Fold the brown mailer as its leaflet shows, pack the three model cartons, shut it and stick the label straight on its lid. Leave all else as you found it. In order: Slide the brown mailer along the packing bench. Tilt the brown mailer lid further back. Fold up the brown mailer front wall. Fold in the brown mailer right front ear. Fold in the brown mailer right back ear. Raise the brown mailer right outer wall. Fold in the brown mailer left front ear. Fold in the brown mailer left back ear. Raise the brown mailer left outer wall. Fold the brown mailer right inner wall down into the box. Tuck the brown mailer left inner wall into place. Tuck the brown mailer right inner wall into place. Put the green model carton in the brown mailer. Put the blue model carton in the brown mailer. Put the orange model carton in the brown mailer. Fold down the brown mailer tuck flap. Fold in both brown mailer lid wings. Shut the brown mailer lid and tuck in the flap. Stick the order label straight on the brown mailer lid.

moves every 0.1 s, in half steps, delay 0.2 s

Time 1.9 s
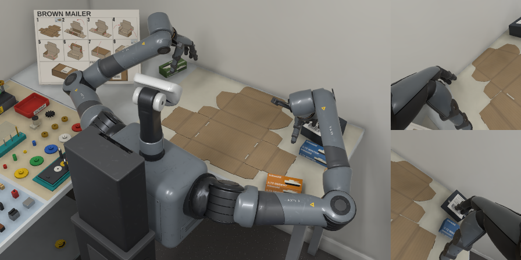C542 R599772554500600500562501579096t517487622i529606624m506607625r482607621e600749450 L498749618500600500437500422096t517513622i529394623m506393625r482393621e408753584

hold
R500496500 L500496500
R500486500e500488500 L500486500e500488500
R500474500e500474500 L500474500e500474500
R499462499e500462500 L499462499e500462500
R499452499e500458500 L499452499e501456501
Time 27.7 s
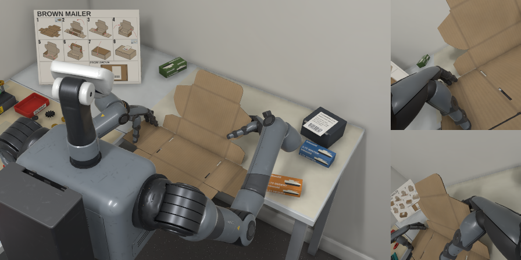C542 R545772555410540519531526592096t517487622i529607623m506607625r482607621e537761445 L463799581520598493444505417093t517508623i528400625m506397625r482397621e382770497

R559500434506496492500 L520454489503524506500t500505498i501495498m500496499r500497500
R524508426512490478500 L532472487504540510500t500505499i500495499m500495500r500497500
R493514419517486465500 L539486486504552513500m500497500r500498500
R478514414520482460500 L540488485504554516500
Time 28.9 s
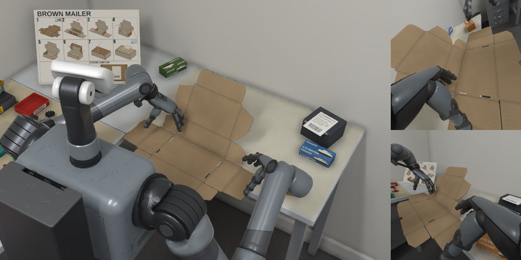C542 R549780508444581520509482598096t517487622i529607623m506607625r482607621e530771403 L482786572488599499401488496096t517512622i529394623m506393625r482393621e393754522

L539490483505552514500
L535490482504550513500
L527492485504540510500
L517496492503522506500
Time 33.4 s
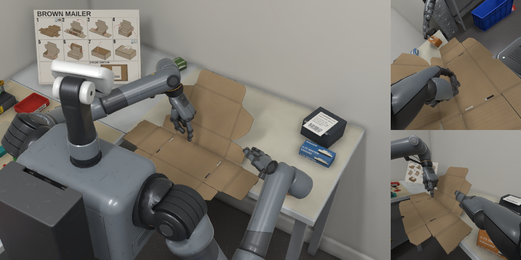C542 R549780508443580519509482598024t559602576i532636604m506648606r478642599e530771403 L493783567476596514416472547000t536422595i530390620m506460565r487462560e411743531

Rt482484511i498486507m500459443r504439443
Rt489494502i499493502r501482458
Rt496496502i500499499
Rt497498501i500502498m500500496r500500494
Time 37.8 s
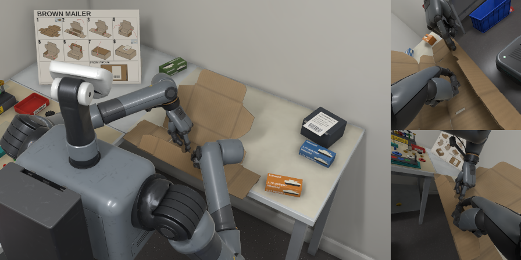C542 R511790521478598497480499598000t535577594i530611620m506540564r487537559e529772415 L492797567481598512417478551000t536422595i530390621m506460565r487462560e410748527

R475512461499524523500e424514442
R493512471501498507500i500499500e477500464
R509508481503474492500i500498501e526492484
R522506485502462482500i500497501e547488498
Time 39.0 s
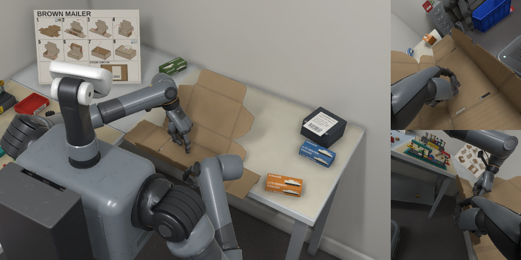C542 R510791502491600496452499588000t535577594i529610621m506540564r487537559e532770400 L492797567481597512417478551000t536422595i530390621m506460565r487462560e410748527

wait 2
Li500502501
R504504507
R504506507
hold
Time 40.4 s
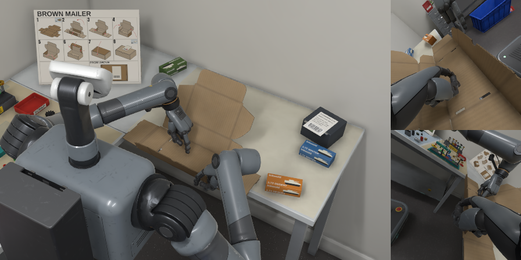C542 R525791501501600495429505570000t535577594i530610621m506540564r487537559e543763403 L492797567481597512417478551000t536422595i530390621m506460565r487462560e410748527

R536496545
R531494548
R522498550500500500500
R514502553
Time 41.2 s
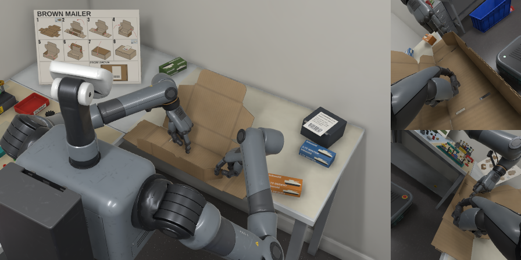C542 R540789516506600495419508558000t535577594i529609621m506540564r487537559e550758422 L492797567481597512417477551000t536422595i530390620m506460565r487462560e410748527

R457502524i500502499
R451504512
R450510502i500503499
R456510494i500503499
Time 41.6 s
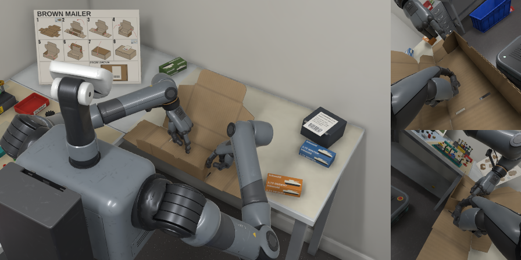C542 R532789524506600495419508558000t535577594i529609621m506540564r487537559e548758429 L492797567481597512417478551000t536422595i530390620m506460565r487462560e410748527

R488488492
R520464495499502501500 Li500502501
R534454498496512504500
R533456500488522508500
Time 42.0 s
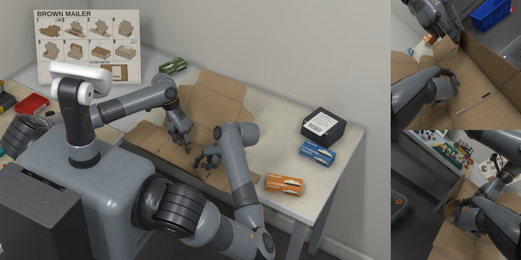C542 R524789523507600495419508558000t535577594i530611620m506540564r487537559e546760428 L492797567481597512417478551000t536422595i530390620m506460565r487462560e410748527

R528460504484534512500i500499500
R527468505481544515500e497500508
R531482504481548520500
R538496503484546523500
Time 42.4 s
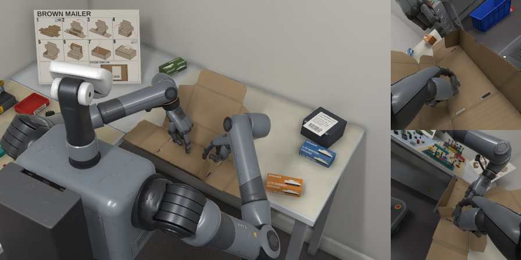C542 R530778522500599488429508570000t535577594i530611620m506540564r487537559e549757429 L492797567481597512417478551000t536422595i530390620m506460565r487462560e410748527

R542506502486546526500
R547510500489546526500
R547512500489546526500
R547514500488546528500
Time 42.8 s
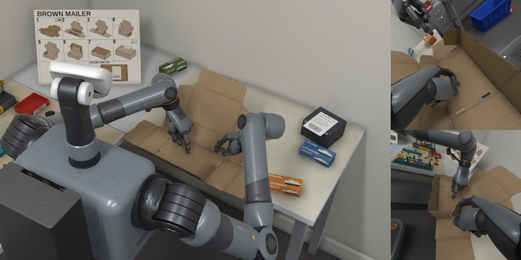C542 R536776521477595480456508589000t535577594i530610620m506540564r487537559e547759428 L492797567481597512417478551000t536422595i530390620m506460565r487462560e410748527

R547516500486546526500
R547516500488546525500
R542516504491546525500
R539522513492548524500 Li500502502
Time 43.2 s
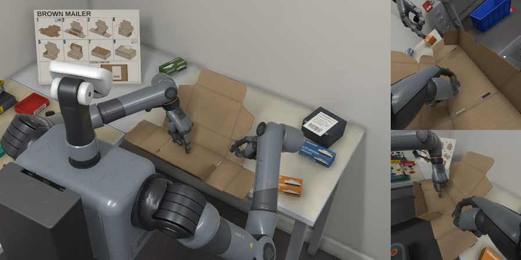C542 R546778521450585485491512599000t535577594i530610620m506540564r487537559e545762424 L492797567481597512417478551000t536422595i530390620m506460565r487462560e410748527

R531532531496550520500
R521544549501550516500
R512548560502550511500 Li500501500
R502548561504546510500 Li500505502
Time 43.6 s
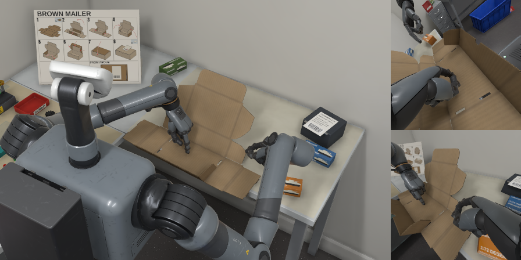C542 R552781524435576500520517597000t535577594i530610620m506540564r487537559e542764422 L492797567481597512417478551000t536422595i529390622m506460565r487462560e410748527

R477540554504528504500 Li500505501
R453532544 Li500501500
R453516514500496497500 Li500504501
R467504482497488497500 Li500501500
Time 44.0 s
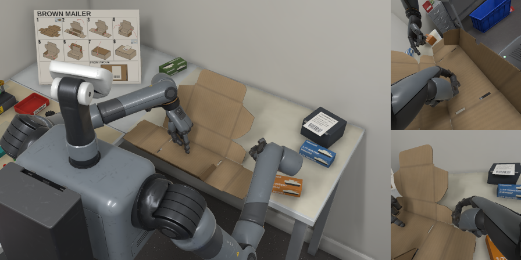C542 R550791537432570523547517587000t535577594i530610620m506540564r487537559e532770425 L492797567481597512417478551000t536422595i529391622m506460565r487462560e410748527

R482494465497476494500 Li500499499
R487490463496466490500
R484490471492460480500 Li500501500
R481492482490462471500i500498501
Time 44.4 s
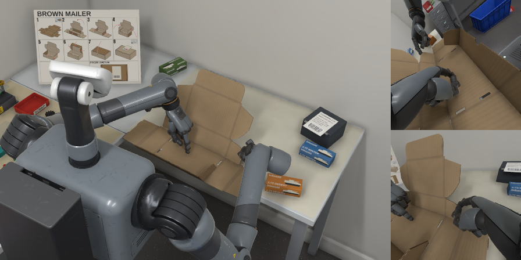C542 R544791533433572516540517590000t535577594i530611620m506540564r487537559e532770422 L492797567481597512417478551000t536422595i530390621m506460565r487462560e410748527

R489496494494476479500
hold
Ri500497501
hold
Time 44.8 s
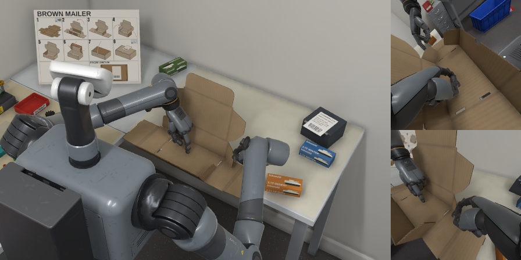C542 R541789528444583497520517597000t535577594i530611620m506540564r487537559e538767422 L492797567481597512417478551000t536422595i530390620m506460565r487462560e410748527

R498502504499498499500 Li500502501
R481500504495492483500i500498501
R463498507493486469500
R453498517494488467500 Li500502501
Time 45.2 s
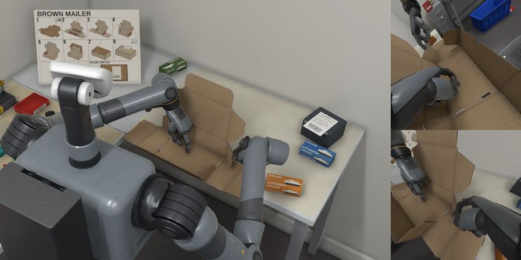C542 R540789528445583496519517597000t535577594i530610620m506540564r487537559e538767422 L492797567481597512417478551000t536422595i530390620m506460565r487462560e410748527

R454500527497492476500
R462500538496494484500 Li500502502
R471502546496496487500
R482510552497498491500i500501500
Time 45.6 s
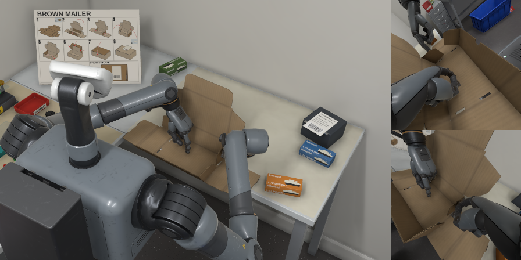C542 R532788530464593490515517597000t535577594i529608621m506540564r487537559e539766425 L492797567481597512417478551000t536422595i530390620m506460565r487462560e410748527

R493512548499500496500i500502499 Li500501500
R508492523
R516468494501500504500i500502499 Li500501500
R518456472503502506500i500502499
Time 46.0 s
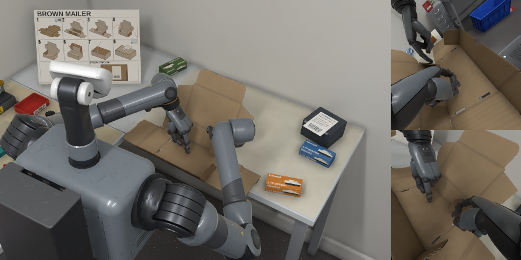C542 R527789539471595487515518597000t535577594i529608622m506540564r487537559e538764435 L492797567481597512417478551000t536422595i530390621m506460565r487462560e410748527

R513456461503504509500i500502499 Li500502501
R505456446504508513500e495516453 Li500502501
R501462431506512519500e484526436
R516486414509520524500i500499500
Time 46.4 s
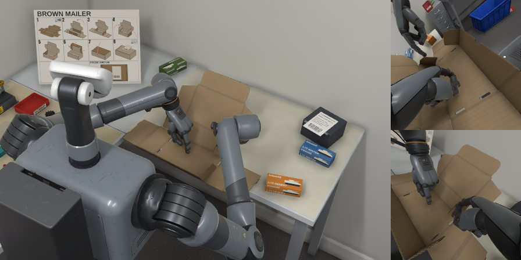C542 R530781534468594490516516597000t535577594i530610620m506540564r487537559e540764431 L492797567481597512417478551000t536422595i530390621m506460565r487462560e409748527

R535514402513524532500
R546526397514526536500
R548530399514526536500 Li500502500
R549540408514524533500
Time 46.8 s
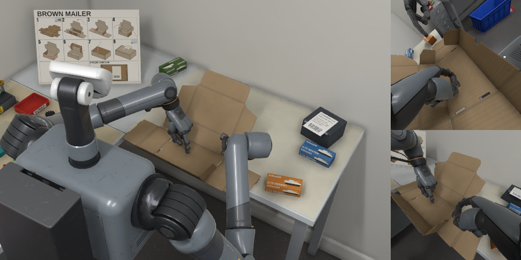C542 R532776516451587503527512596000t535577594i530610620m506540564r487537559e534770412 L492797567481598512417478551000t536422595i530390621m506460565r487462560e410748527

R550552418514522530500
R554566428515520527500
R552578441515518525500e443502468 Li500503501
R534594466509512519500e459506494
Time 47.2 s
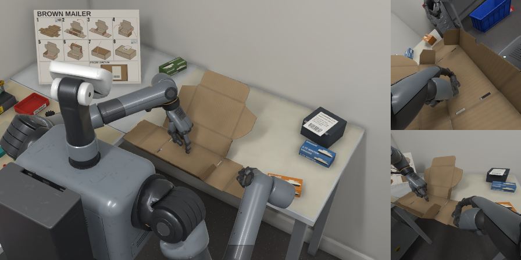C542 R542783496434571523541509591000t535577594i529610620m506540564r487537559e519773390 L492797567481597512417478551000t536422595i530390620m506460565r487462560e410748527

R512602492507506513500 Li500503502
R490590512503502509500 Li500504502
R475568523501500504500 Li500503502
R460536534 Li500502501
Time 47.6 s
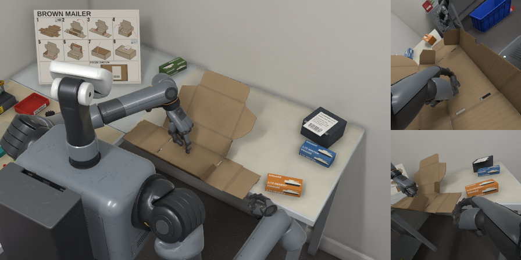C542 R548801488427559536549508587000t535577594i529610620m506540564r487537559e509774387 L492797567481597512417477551000t536422595i529391620m506460565r487462560e410748527

R455508536 Li500501501
R471468524
R494434511499500499500
R501418510497494497500i500499501
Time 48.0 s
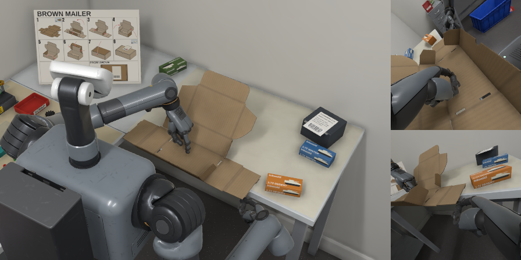C542 R541810494426557536548508587000t535577594i529610620m506540564r487537559e505775390 L492797567481597512417478551000t536422595i529391621m506460565r487462560e410748527

R499418517496488496500 Li500501500
R496420528496480493500e551500526
R494424538496472493500i500502500e566498545 Li500501500
R488430549496466490500
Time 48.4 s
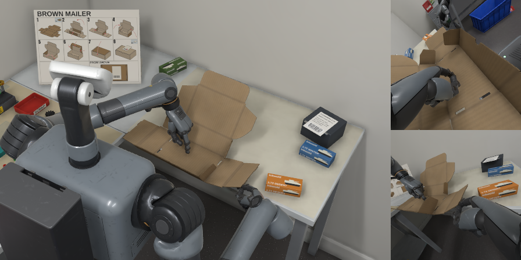C542 R539794496426559532545508589000t535577594i529609621m506540564r487537559e509775389 L492797567481597512417478551000t536422595i530390621m506460565r487462560e410748527

R479438557495464486500 Li500502501
R469450564496464484500i500502499
R461460569496466484500i500503499
R452476569498472486500
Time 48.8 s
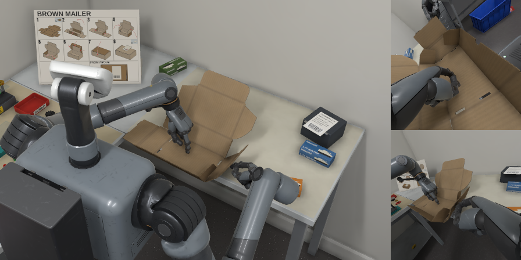C542 R536778504426566513524508597000t535577594i529610621m506540564r487537559e524773400 L492797567481597512417477551000t536422595i530390620m506460565r487462560e410748527

R444490566499482487500i500503499
R437506558500490492500i500502499
R442510546500496494500
R481496518
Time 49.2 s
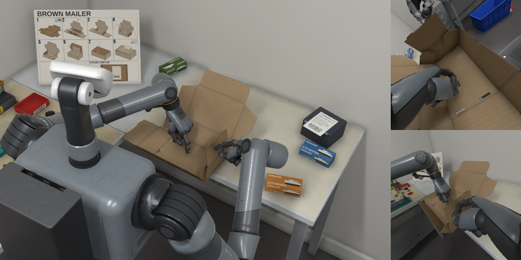C542 R525773517433574496504509600000t535577594i530612621m506540564r487537559e534770415 L492797567481597512417478551000t536422595i530390621m506460565r487462560e410748527

R523476490i500501499
R545464475500502503500
R546458473500502506500i500500499e510494493
R541454476500502506500i500498500
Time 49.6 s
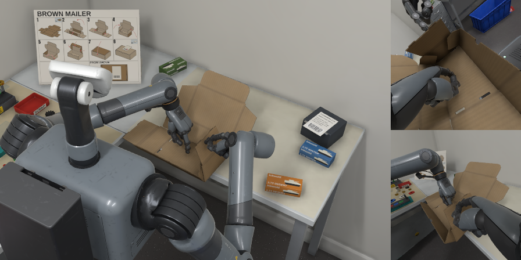C542 R520771521435576495503508600000t535577594i530613620m506540564r487537559e534770419 L492797567481597512417478551000t536422595i530390620m506460565r487462560e410748527

R532456481500502506500i500497501
R522474491
R511492500
hold
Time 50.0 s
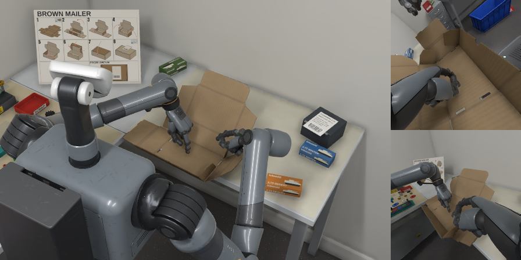C542 R528761515433574497505508600000t535577594i530611620m506540564r487537559e536768418 L492797567481597512417478551000t536422595i530390621m506460565r487462560e410747527

hold
R503504503
hold
R501504513499492493500
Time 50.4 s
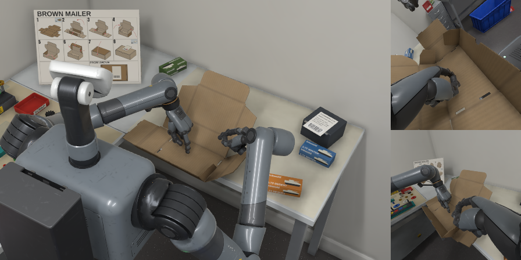C542 R529759514432574497505508600000t535577594i530610620m506540564r487537559e537768418 L492797567481597512417478551000t536422595i530390621m506460565r487462560e410747527

R496506531498478477500
R490508542497468467500
R490508545497464465500
R491508544496464463500 L499512501
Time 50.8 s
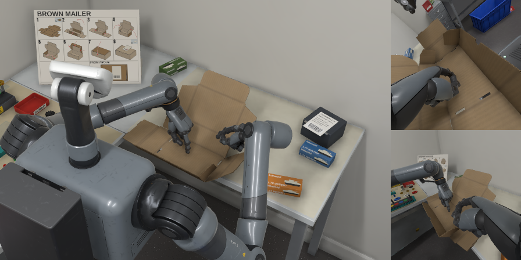C542 R529760517441580490495509599000t535577594i530610620m506540564r487537559e540766421 L492797567481597512417477551000t536422595i530390621m506460565r487462560e410747527

R490508542496464463500 L501484499
R487510542498464466500 L497456500505498509500
R486512540501462469500 L486436499503498503500
R481516542504460472500 L459436500500498497500i500499499
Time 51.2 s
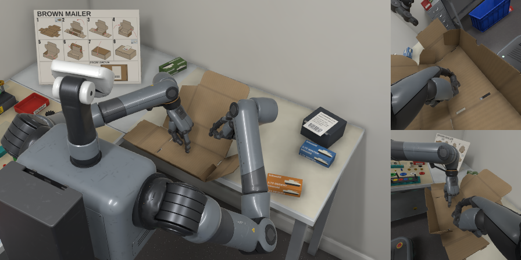C542 R527762526470592475471517594000t535577594i530610620m506540564r487537559e547757435 L492795567478597513417475550000t536422595i529391621m506460565r487462560e410747528

R481524545508456476500 L426444503496498493500
R483530549508454479500 L404454502493500490500
R482532552509454481500 L398464496493502490500i500499500
R483532549509454481500 L399478488493502490500
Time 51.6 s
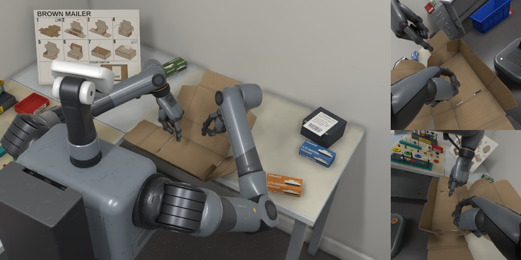C542 R525767535497596473447522582000t535577594i530610620m506540564r487537559e548750446 L481782567482598512416478549000t536422595i529391620m506460565r487462560e401746529

R486532546509454481500 L398494475493502493500
R489542535508464485500 L395506466493504493500
R494564517 L395510463493504493500
R499580501501496499500 L413530471495504494500
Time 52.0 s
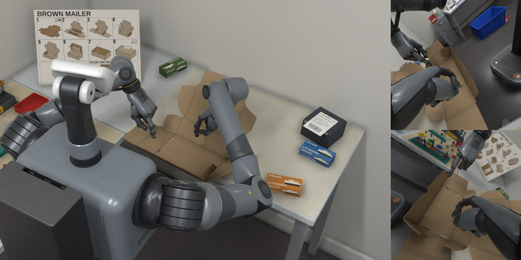C542 R522774546519596481426527562000t535577594i530610620m506540564r487537559e545744457 L459778563489599508415486551000t536422595i530390621m506460565r487462560e381748524

R500586497 L445562482
R501574499 L473566492497500500500
R504554499 L493538498
R504536499
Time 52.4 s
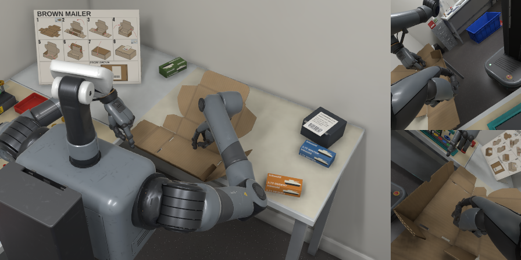C542 R521791547522596483424528558000t535577594i530610620m506540564r487537559e542747457 L444787558493600505416491553000t536422595i530390621m506460565r487462560e365750513

R503530497
R501522499
R503522497
R501522499
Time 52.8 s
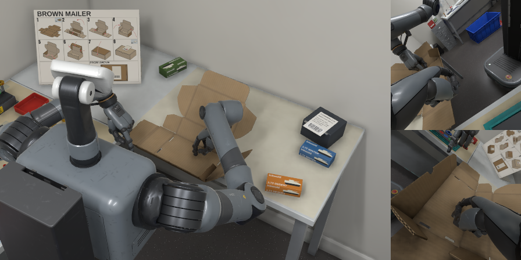C542 R522797547521597484423526559000t535577594i529609620m506540564r487537559e541750455 L443790558493600505416491553000t536422595i530390621m506460565r487462560e365751512

hold
hold
hold
hold
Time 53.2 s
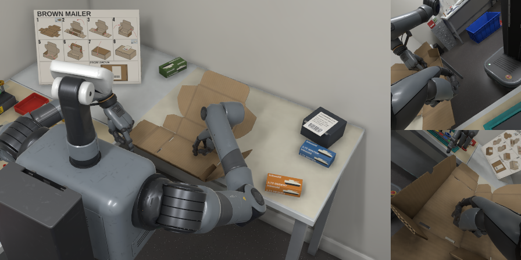C542 R522797547519597486423524559000t535577594i529609621m506540564r487537559e541750455 L443790558493600505416491553000t536422595i530390621m506460565r487462560e365751512

Ri500501500 L501502504
L501502507
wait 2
Ri500502500
hold
Ri500503499 L508508514
L518514535
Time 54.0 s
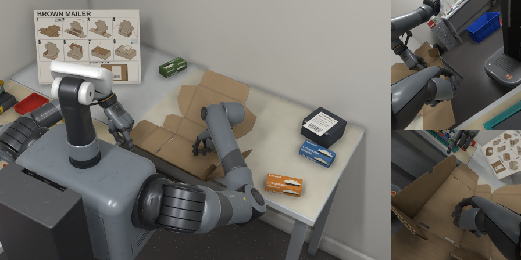C542 R522797547519597486423524559000t535577594i529608621m506540564r487537559e541750455 L443790558493600505416491553000t536422595i530390621m506460565r487462560e365751512

Ri500504499 L525512548
L531498548
L534488545
Ri500504498 L540492540
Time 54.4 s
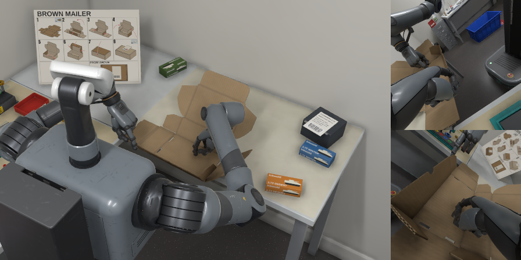C542 R522797547519597486423524559000t535577594i529608621m506540564r487537559e541750455 L447791564493600505416491553000t536422595i530390621m506460565r487462560e370751516

Ri500504498 L546496531
L552500520
L554502505
Ri501505498 L551502491
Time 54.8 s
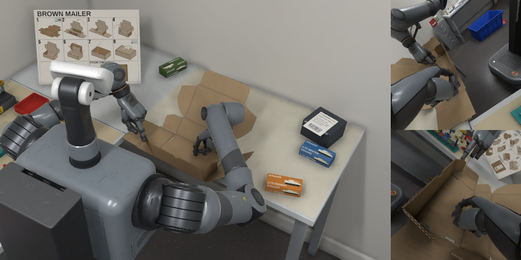C542 R522797547519597486423524559000t535577594i529609621m506540564r487537559e541750455 L455789571493600505416491554000t536422595i529391621m506460565r487462560e379749522

L545502478
L538504465i500498499
L526508457
L516516452
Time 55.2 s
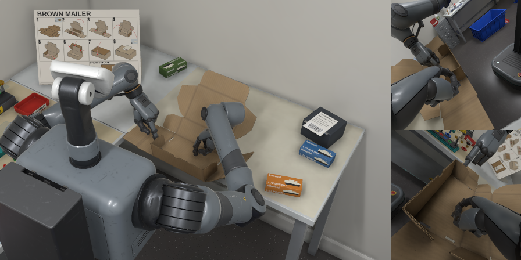C542 R522797547519597486423524559000t535577594i529609621m506540564r487537559e541750455 L465789569493600505416491554000t536422595i529391621m506460565r487462560e386749524

Ri501505498 L504504469
L490474501i500498499
L483454526496494501500
L485452531490484504500
